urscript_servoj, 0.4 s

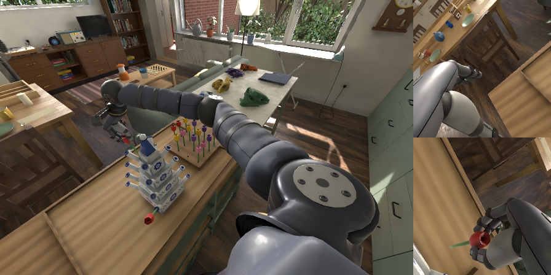R joints 80 27 -74 66 70 -76 2, 672 -165 262, -16 -24 -96, 81 52 -26, 19, tips 15 28 124, 24 63 125, 6 62 126, -10 42 56, -22 41 51. L joints 81 58 -47 110 69 -98 41, 534 295 454, 0 0 -100, -100 0 0, 96, tips 15 12 123, 21 -106 124, 4 -106 125, -13 -107 122, -28 -104 102. Torso joints 830. Base. Head -46 43. Camera 108 -60 707, 51 -52 -68, -72 -70 0
servoj([1.3970, 0.4692, -1.2834, 1.1587, 1.2168, -1.3233, 0.0423]) # right
rq_move(203) # right
set_thumb([0.015, 0.028, 0.124]) # right
set_index([0.024, 0.063, 0.125]) # right
set_middle([0.006, 0.062, 0.126]) # right
set_ring([-0.010, 0.042, 0.056]) # right
set_little([-0.022, 0.041, 0.051]) # right
servoj([1.4056, 1.0183, -0.8282, 1.9137, 1.2038, -1.7094, 0.7159]) # left
rq_move(0) # left
set_thumb([0.015, 0.012, 0.123]) # left
set_index([0.021, -0.106, 0.124]) # left
set_middle([0.004, -0.106, 0.125]) # left
set_ring([-0.013, -0.107, 0.122]) # left
set_little([-0.028, -0.104, 0.102]) # left
set_torso([0.830])
set_base([0.000, 0.000, 0.0000])
set_head([-0.7999, 0.7506])

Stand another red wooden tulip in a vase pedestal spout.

servoj([1.4640, 0.1299, -1.3981, 0.9217, 1.1715, -1.4886, 0.1778]) # right
rq_move(242) # right
set_thumb([0.016, 0.046, 0.119]) # right
set_index([0.022, 0.055, 0.123]) # right
set_middle([0.006, 0.051, 0.121]) # right
set_ring([-0.011, 0.042, 0.056]) # right
set_little([-0.021, 0.041, 0.051]) # right
servoj([1.4044, 1.0198, -0.8273, 1.9139, 1.2047, -1.7079, 0.7154]) # left
set_base([0.000, 0.000, -0.0002])
set_head([-0.7984, 0.7508])
